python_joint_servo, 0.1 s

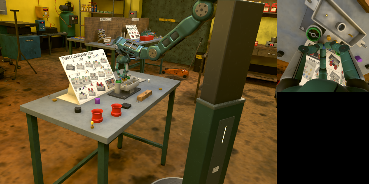R joints -28 39 64 -40 -95 -103, 565 174 116, 0 0 -100, -56 83 0, 7, tips 0 -9 152, 12 7 152, -10 6 152. Torso joints 816. Base. Camera -725 887 545, 78 -52 -35, -53 -85 7
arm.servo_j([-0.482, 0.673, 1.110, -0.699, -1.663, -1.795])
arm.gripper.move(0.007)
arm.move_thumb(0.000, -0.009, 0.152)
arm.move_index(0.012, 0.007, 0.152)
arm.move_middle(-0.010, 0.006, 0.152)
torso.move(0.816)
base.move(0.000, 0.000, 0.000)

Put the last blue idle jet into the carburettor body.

arm.servo_j([-0.482, 0.671, 1.089, -0.698, -1.644, -1.780])
arm.gripper.move(0.000)
arm.move_thumb(0.000, -0.001, 0.148)
arm.move_index(0.003, 0.002, 0.147)
arm.move_middle(0.000, 0.000, 0.146)
